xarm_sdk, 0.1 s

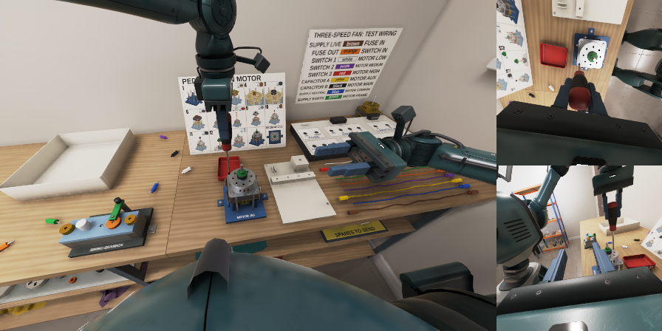R 325 -215 240, 0 100 0, 100 0 0, 48. L 452 -14 255, 0 0 -100, -99 13 0, 29. Base. Head -10 45. Camera 109 -13 472, 70 -12 -71, -17 -99 0
right.set_servo_cartesian([325.4, -214.8, 240.5, 89.5, -89.8, -179.6])
right.set_gripper_position(374)
left.set_servo_cartesian([452.0, -14.3, 254.8, -179.8, -0.1, -97.3])
left.set_gripper_position(223)
base.move(0.0, 0.0, 0.0)
head.move(-9.5, 45.0)

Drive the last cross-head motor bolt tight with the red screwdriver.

right.set_servo_cartesian([325.8, -214.5, 240.4, 89.2, -89.8, -179.3])
left.set_servo_cartesian([451.3, -13.5, 251.7, -179.8, -0.6, -126.0])
left.set_gripper_position(1)
base.move(-0.1, -0.1, 0.0)
head.move(-9.4, 45.0)
